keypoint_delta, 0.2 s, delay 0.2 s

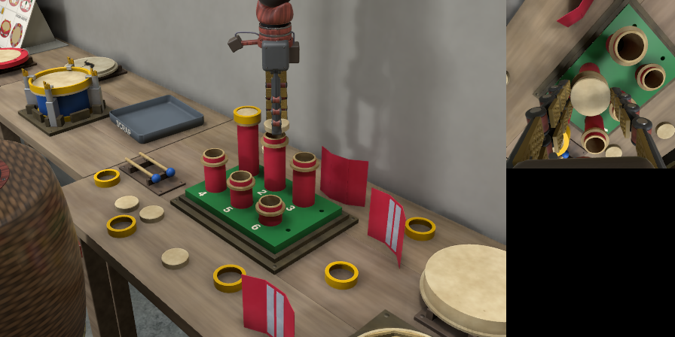R 37 525 1128, 1 100 0, -4 0 -100, 52. Base. Camera 732, -1 50 87, 100 2 0

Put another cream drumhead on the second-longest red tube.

R498511503497500496495500505 B500500500
